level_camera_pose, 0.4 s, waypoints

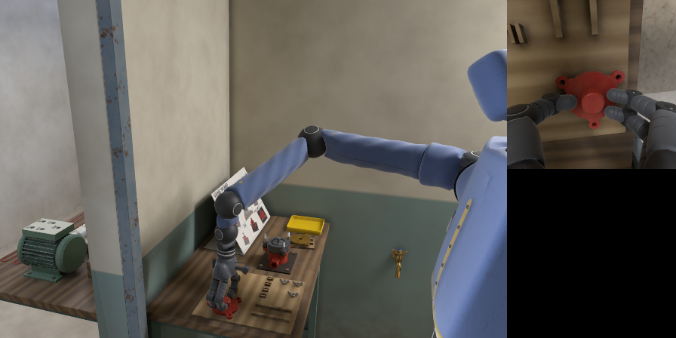R -86 856 1176, -2 100 -5, -42 -6 -91, 45, tips 0 -35 158, 15 33 160, -15 33 160. Base. Camera 882, 0 30 95, 100 -1 0
R478714544498600495458494409045t500500500i500500500m500500500 B500500500

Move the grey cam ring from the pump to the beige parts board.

R479702544498600495458494409045i500500499m500500499
